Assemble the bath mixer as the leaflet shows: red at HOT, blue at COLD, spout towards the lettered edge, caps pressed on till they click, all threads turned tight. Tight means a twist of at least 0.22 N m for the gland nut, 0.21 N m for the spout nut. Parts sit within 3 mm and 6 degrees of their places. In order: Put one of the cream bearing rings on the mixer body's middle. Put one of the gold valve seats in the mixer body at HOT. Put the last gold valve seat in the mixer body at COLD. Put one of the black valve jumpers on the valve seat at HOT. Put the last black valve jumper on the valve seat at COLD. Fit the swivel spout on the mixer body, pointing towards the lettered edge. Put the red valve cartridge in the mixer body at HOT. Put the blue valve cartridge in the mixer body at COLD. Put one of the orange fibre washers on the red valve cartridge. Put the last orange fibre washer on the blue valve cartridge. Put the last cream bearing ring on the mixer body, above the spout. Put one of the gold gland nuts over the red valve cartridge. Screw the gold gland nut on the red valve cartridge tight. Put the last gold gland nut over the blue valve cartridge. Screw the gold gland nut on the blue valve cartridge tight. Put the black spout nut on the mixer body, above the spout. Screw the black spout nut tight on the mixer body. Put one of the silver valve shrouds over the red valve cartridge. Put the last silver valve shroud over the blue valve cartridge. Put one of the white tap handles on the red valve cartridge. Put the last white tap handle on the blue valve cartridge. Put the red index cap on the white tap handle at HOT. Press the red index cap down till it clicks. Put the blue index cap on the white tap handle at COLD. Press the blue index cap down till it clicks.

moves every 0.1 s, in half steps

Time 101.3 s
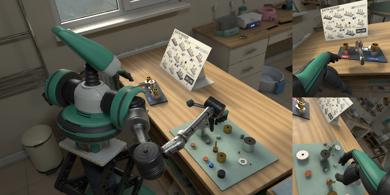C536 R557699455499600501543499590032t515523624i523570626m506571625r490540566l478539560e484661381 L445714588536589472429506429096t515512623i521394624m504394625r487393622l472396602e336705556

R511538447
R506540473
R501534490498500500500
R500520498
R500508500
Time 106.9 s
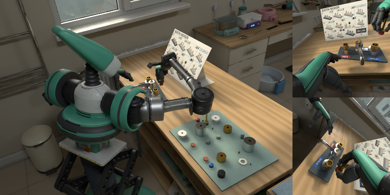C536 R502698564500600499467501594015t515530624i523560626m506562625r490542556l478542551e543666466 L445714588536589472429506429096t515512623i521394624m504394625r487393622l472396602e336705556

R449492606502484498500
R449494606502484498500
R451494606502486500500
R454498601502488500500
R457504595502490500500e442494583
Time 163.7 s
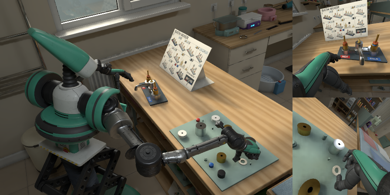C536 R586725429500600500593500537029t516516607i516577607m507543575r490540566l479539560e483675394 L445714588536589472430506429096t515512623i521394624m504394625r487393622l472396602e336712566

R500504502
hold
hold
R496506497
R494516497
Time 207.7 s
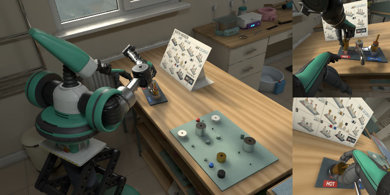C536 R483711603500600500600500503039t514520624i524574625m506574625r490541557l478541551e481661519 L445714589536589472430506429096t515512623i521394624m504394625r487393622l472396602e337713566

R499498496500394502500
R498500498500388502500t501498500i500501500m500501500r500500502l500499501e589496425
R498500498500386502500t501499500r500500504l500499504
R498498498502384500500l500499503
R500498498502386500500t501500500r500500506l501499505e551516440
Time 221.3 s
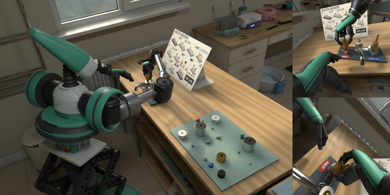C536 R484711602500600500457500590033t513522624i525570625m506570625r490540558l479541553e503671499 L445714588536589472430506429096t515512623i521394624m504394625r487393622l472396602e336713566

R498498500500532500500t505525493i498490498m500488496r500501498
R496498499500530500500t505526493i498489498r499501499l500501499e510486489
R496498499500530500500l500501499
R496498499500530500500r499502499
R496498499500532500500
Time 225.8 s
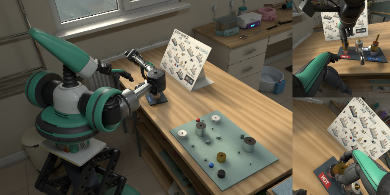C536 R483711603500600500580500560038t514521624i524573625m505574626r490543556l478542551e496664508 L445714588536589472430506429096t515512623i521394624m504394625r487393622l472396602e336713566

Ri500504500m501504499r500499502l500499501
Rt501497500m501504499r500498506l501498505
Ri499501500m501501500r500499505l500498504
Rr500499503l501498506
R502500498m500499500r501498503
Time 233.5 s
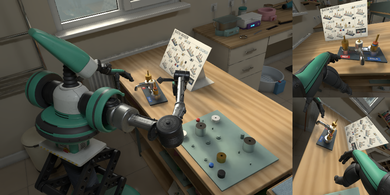C536 R523699516500600501502499600048t515515624i524578625m506578625r490540566l478539559e505661413 L445714588536589472430506429096t515512623i521394624m504394625r487393622l472396602e337713566

R551512394498524500500e438494425
R551510396498524500500
R549512396498524500500
R549510396498522500500
R551512396500522500500
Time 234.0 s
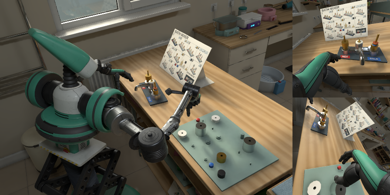C536 R536702490500600500522500598048t515515624i524578625m506578625r490540566l478539559e489659397 L445714588536589472430506429096t515512623i521394624m504394625r487393622l472396602e337713566

R551510396500522500500
R551510396498522500500e448506467
R551510394498520500500
R551512394498520500500
R549512394500520500500
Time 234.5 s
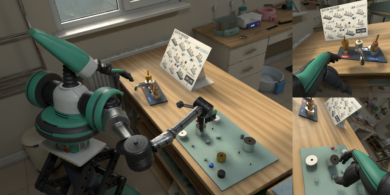C536 R548705463500600500540500592048t515515624i524578625m506578625r490540566l478539559e476660389 L445714588536589472430506429096t515512623i521394624m504394625r487393622l472396602e337713566

R549510396500518500500
R548512398498516500500
R548516400498514500500
R545524407498512500500
R534532426500510500500
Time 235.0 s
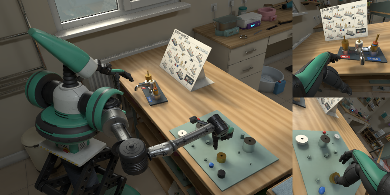C536 R560710439500600500551500586048t515515624i524578625m506578625r490540566l478539559e472661387 L445714588536589472430506429096t515512623i521394624m504394625r487393622l472396602e337713566

R523540449498508500500
R512540473
R505534491
R500520500
hold
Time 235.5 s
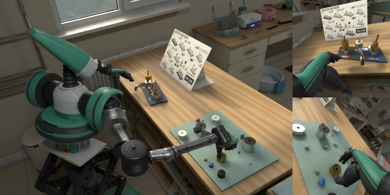C536 R562718434500600499553501585048t515515624i524578625m506578625r490540566l478539559e472664387 L445714588536589472430506429096t515512623i521394624m504394625r487393622l472396602e337713566

hold
R500500500
hold
R500504502
R502510502502500500500
R502522502
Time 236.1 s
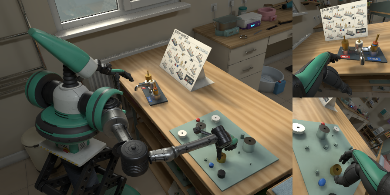C536 R562719434500600500553500585048t515515624i524578625m506578625r490540566l478539559e472664387 L445714588536589472430506429096t515512623i521394624m504394625r487393622l472396602e337713566

R500536502
R498538502t500505500i500495500m500495500
R500526500500500498500e500514500
R500512500i500495500m500495500
R500504500500502500500t500504500i500495500m500495500
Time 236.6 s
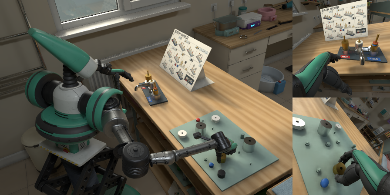C536 R562726434500600500553499585039t515519624i524574625m506573625r490540566l478539559e473666387 L445714588536589472430506429096t515512623i521394624m504394625r487393622l472396602e337713566

R500500500500502500500t500499500i500496500m500495500
R500500500500500500500t500498500i500496500m500495500
Ri500495500m500500499
R500500498500498500500i500495500
Rt500501500i500501500m500499500
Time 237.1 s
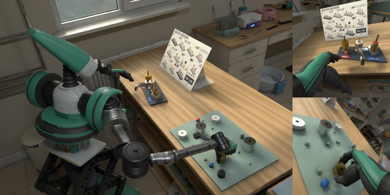C536 R562726434500600500553500585037t515517624i524568626m506570625r490540566l478539559e473666387 L445714588536589472430506429096t515512623i521394624m504394625r487393622l472396602e336713566

Rt501508499i499499499m500495499r500500499
Rt501512499i499497499m500493499r500500497l501500497
R500496502t501509499m500495499
R500486502t500510499i500495499r500500497
R497472504t500511498i500494499m500494498r500500497l501501498
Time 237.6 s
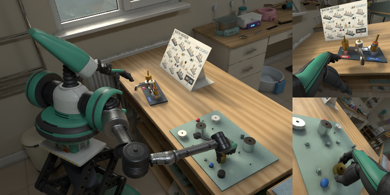C536 R562725434500600500553500585034t515519624i524568625m506569625r490540563l479539556e473666387 L445714588536589472430506429096t515512623i521394624m504394625r487393622l472396602e336713566

R492460513t500512498l501501498
R484456528500498500500t501513498i499493499m500492498r500500497l500501498
R471456553500496500500t501515497i499492498m500491497r500501497l500500498
R462460574500494500500t501517497m500490497l500500498
R453466591500492500500t501518497i499491498r500501497l500501498
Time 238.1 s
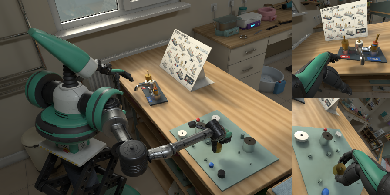C536 R557715444501600500551500586033t515519624i524567625m506568625r490541559l479540553e471662387 L445714588536589472430506429096t515512623i521394624m504394625r487393622l472396602e336713566

R448470598500492500500t501518496l500501498
R446474602502490502500i498492498r500501498
R446474602502490502500e519492509
R446474602500490500500e528494514
R446474602500490500500r500502499
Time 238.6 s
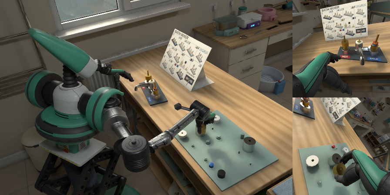C536 R544709469500600500544500590033t515519624i523567625m506568626r490542556l478541551e475659389 L445714588536589472430506429096t515512623i521394624m504394625r487393622l472396602e337713566

R446474600502488500500
R446476600502488500500
R446474600500488500500
R446474602500488500500
R446474602502488500500e564510547
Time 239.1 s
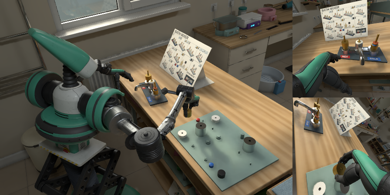C536 R531702494501600500535500594033t515519624i523567625m506568626r490543555l478541551e487657396 L445714588536589472430506429096t515512623i521394624m504394625r487393622l472396602e337713566

R446474600502488500500
R446474600502488500500
R448476600500488502500
R448474602500488500500
R448474600500490500500
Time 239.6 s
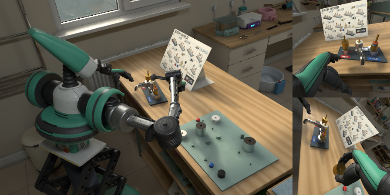C536 R518696519500600500525500597033t515519624i523567625m506568626r490543555l478541551e504660413 L445714588536589472430506429096t515512623i521394624m504394625r487393622l472396602e336712566

R446474600502490500500
R446474600502490500500
R446474600502490500500
R448474602500490500500
R448476602500492500500e524508620
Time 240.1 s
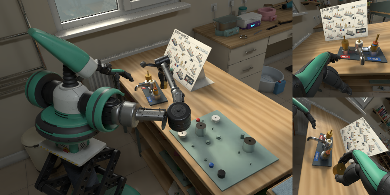C536 R505690545500600500517500599033t515519624i523567625m506568626r490543555l478541551e516665440 L445714588536589472430506429096t515512623i521394624m504394625r487393622l472396602e336712566

R446480600502492498500e513500615
R451494590502494498500e503500599
R457510577502494500500
R474532545
R489546519
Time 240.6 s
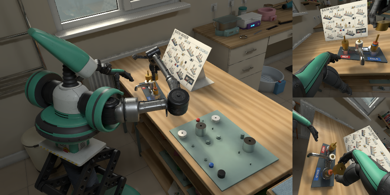C536 R494691565500600499511501599033t515519624i523567625m506568626r490543555l478541551e517666464 L445714588536589472430506429096t515512623i521394624m504394625r487393622l472396602e336712566

R500542502
R500534498
R500518498
hold
hold
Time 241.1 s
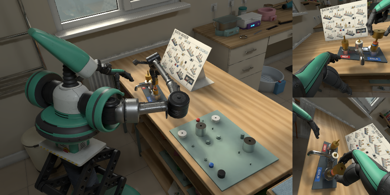C536 R494698566500600500511500599033t515519624i523567625m506568626r490543555l478541551e517669462 L445714588536589472430506429096t515512623i521394624m504394625r487393622l472396602e336712566

hold
R500500498
R498506498
R498520498
R500532498
R500540498
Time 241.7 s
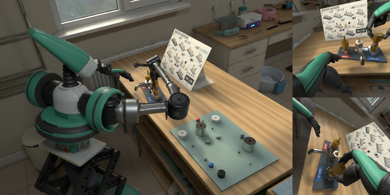C536 R494703566500600500511500599033t515519624i523567625m506568626r490543555l478541551e517670462 L445714588536589472430506429096t515512623i521394624m504394625r487393622l472396602e336712566

R500540498
R498532498
R498518500
R498506500
hold
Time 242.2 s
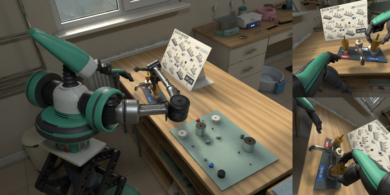C536 R494709565500600500511500599033t515519624i523567625m506568626r490543555l478541551e517672461 L445714588536589472430506429096t515512623i521394624m504394625r487393622l472396602e336712566

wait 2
R500498500
R502500500
R500504500
R500508498
R500508498
R500502500t502518496i500492498m499490496
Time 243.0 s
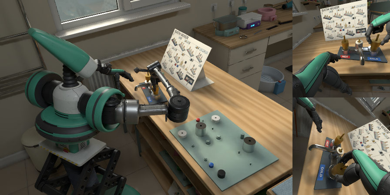C536 R494710565500600500511500599033t515519624i523567625m506568626r490543555l478541551e517673460 L445714588536589472430506429096t515512623i521394624m504394625r487393622l472396602e336712566

hold
hold
R500500500500540500500t502520496m500489496e500494514
R502500498498582500500t502521495
R502500498498606500500i498491497
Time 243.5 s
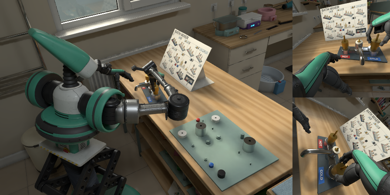C536 R494710565500600500544500590033t515520624i525567625m506568625r490543555l478541551e517672463 L445714588536589472430506429096t515512623i521394624m504394625r487393622l472396602e337713566

R502500498498608500500
R502500498500610498500e478504588
R502500498498610498500
R500500498498610500500e469482591
R500502498498608500500e466456588
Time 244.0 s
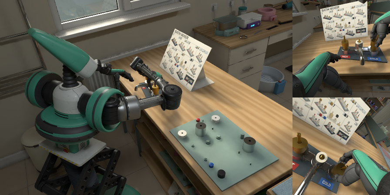C536 R495710565499600501598501518033t515520624i524567625m506568625r490543555l478541551e512673483 L445714588536589472430506429096t515512623i521394624m504394625r487393622l472396602e336712566

R501502496498608500500e463416582
R501502496496608499500e456400575
R501502496496610499500e448406568
R501502496498610500500t501516497i499494499m500491497e446428559
R499502496498610500500t500505499i500498499m500497499e447450551
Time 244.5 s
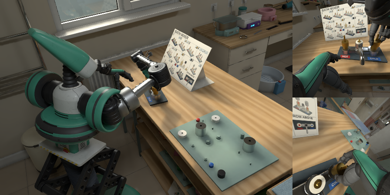C536 R494710564501600501573500432033t515519624i524567625m506568625r490543555l478541551e501652501 L445714588536589472430506429096t515512623i521394624m504394625r487393622l472396602e336713566

R499502496500598500500t500499500i500501500m500501500e456468540
R500502498500550502500t500499500i500501500m500501500e473474521
R500500500500498502500t500499500i500502500m500502500
R498496502500466500500t500498500i500503500m500502500
R495498503500456500500t500496500i500504500m500504500
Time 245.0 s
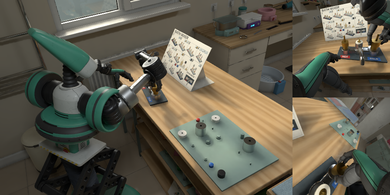C536 R494710564500600500559500419039t515516624i524570625m506571625r490543555l478541551e495646505 L445714588536589472430506429096t515512623i521394624m504394625r487393622l472396602e336712566

R497498504500432500500t500497500m500503500e513476476
R500498502500408500500t501500500i500504500m500504500r500499502l500499501
R498498500500392500500t500502500
R496498497502390502500t500503500r500498504l500500503e539476435
R498498498502390502500r500499504l501499503
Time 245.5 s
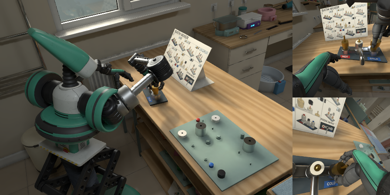C536 R494710565500600500599500488044t515516624i524575625m506575625r490542559l478541553e501640495 L445714588536589472430506429096t515512623i521394624m504394625r487393622l472396602e336712566

R498498498502390500500i499501500l500499502e544488415
R498498498502390500500t500501500l501498503
R498498498502390500500r500500502l501498503e541508405
R500498498502390500500
R500498500502392500500r500500502l500500502
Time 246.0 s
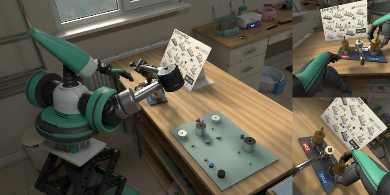C536 R494710565500600500567500574043t515517624i523575625m506576625r490541562l479538557e512641473 L445714588536589472430506429096t515512623i521394624m504394625r487393622l472396602e337713566

R500500498502394500500r499500502e523528422
R500500498502398502500
R502498500502406502500r500500502l500501501
R504498501502412502500
R504498503502414502500r500499501e509540493 Le500500498
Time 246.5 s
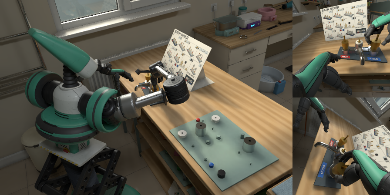C536 R494710564501600500490500599043t515517624i523575625m506576625r490541565l478539559e516647460 L445714588536589472430506429096t515512623i521394624m504394625r487393622l472396602e337713566

R504500503502414502500r500499501e509556509
R504500501500412502500e507560525 Le500498500
R504500499500404502500
R502504500500394500500
R501498504502390500500
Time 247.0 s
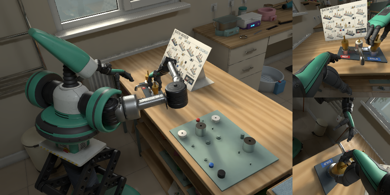C536 R494710565501600500420500559043t515517624i523575625m506576625r490540566l478539559e517659467 L445714588536589472430506429096t515512623i521394624m504394625r487393622l472396602e337713566

R500500500500388502500e475512597
R498498500498390502500
R498498502498390500500t500502500i500499500m500498500
R500500502498388498500t500505500i500496500m500495500e445500606
R500500500498390498500
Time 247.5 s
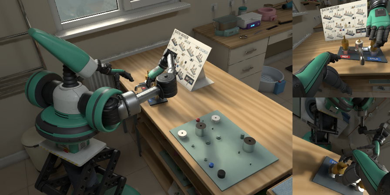C536 R494710565500600501405500469038t515520624i523574625m506573626r490540566l478539559e508662492 L445714588536589472430506429096t515512623i521394624m504394625r487393622l472396602e336713566

R500496500498422500500t500504500i500496500m500495500
Rt500504500i500501500m501500500
R502498498498492498500t500506499i500499500m500497499
Rt500513497i500495499m500493497r500500497l500500498
Rt501511497l501500497
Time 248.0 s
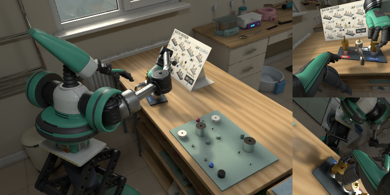C536 R494710565500600500416500446034t515523624i524572625m506572625r490540564l478539558e502661500 L445714588536589472430506429096t515512623i521394624m504394625r487393622l472396602e337713566

R500498500500518498500t501509498i500496499m500494498r500500497
R500498498500558498500t501511498i499496499m500493498r500500497l501501497e533496454
R500498498500596500500t500512497i499495499r500500497
R500498498500614500500t500514497i499494499m500491498l500501498e556496397
R500498498502618500500t501516496i499493499m500490497r500500497l500500498
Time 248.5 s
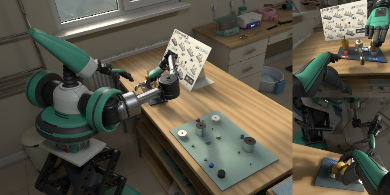C536 R494710565501600499400501507034t515523624i524571625m506572625r490540560l479540554e510661488 L445714588536589472430506429096t515512623i521394624m504394625r487393622l472396602e336713566

R500498498502620500500t502518496i499492499m500489497l500500498e542488383
R500498500502618500500m499489497r500501497l500501498
R500498500502616500500l500501498
R498498500502612500500e511476421
R498498500502602502500r499501499l500501499
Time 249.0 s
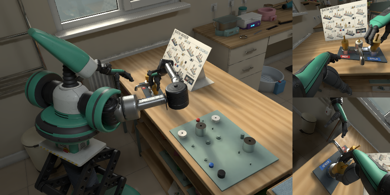C536 R494710565501600499451501587033t516523624i524571625m506572625r490541557l478541551e517657464 L445714588536589472430506429096t515512623i521394624m504394625r487393622l472396602e336713566

R498498500502594500500
R498498500502590500500
R498498500500590500500r500502499
R498498500500592500500
R498498500498602500500
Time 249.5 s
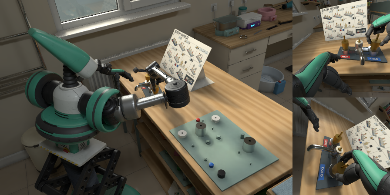C536 R494710565500600500528500596033t515523624i524571625m506572625r490543556l478542551e517653460 L445714588536589472430506429096t515512623i521394624m504394625r487393622l472396602e337713566

R498498500498610500500
R500500500498616500500
R500500500498618498500
R500500500496620497500e461478610
R500500500496620499500e453482609
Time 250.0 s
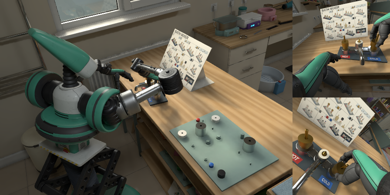C536 R494710565500600501596500529033t516523624i524571625m506571625r490543556l478542551e512649480 L445714588536589472430506429096t515512623i521394624m504394625r487393622l472396602e337713566

R502500500496620499500e450490598
R500502498496618499500e443486591
R500502498496618499500e434468582
R500500498496620499500t501515497i499495499m500493498e429462573
R502500498496620499500t500505499i500498499m500498499e435478562
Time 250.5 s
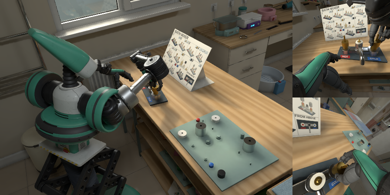C536 R494710565501600501575500434033t515522624i523570625m506571625r490543556l478542551e497643501 L445714588536589472430506429096t515512623i521394624m504394625r487393622l472396602e337713566

R502500498498604502500t500499500i500501500m500501500e449488546
R500500498500528502500i500502500m500501500
R498500498500446502500t501499500i500503500m500502500e502470484
R496498497498394502500t501498500i500503500m500502500
R496498497500382502500t500497500i500503500m500503500
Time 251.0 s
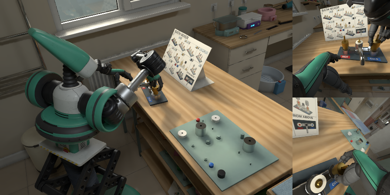C536 R494710565500600500585500447040t516519625i524574625m506574625r490543556l478542551e493637503 L445714588536589472430506429096t515512623i521394624m504394625r487393622l472396602e337712566

R496500497500382502500
R498498498500382500500r500499502l500499501
R498498498500384500500r500496504l501497503e548488414
R496500497502384500500t499500500i500501500r500499505l500499504e555510405
R496498499502384502500r500499503l500499503
